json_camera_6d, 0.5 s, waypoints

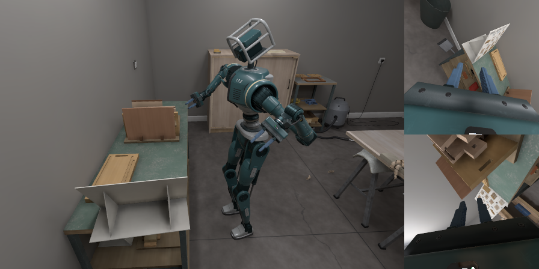R -102 -213 1626, -66 53 -53, 46 85 27, 26. L 235 45 943, -74 67 2, -65 -72 24, 40. Base. Camera 840, 0 -87 -49
{"right": {"position": [-0.102, -0.213, 1.626], "rotation": [-0.593, 0.062, 0.803, 0.458, 0.846, 0.273], "gripper": 0.026}, "left": {"position": [0.235, 0.045, 0.943], "rotation": [-0.179, -0.163, -0.970, -0.647, -0.723, 0.241], "gripper": 0.040}, "base": [0.000, 0.000, 0.000]}

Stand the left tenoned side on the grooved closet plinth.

{"right": {"position": [-0.099, -0.167, 1.627], "rotation": [-0.395, 0.450, 0.801, 0.517, 0.830, -0.211], "gripper": 0.026}, "left": {"position": [0.235, 0.045, 0.943], "rotation": [-0.180, -0.163, -0.970, -0.647, -0.723, 0.242], "gripper": 0.040}, "base": [0.000, 0.000, 0.000]}
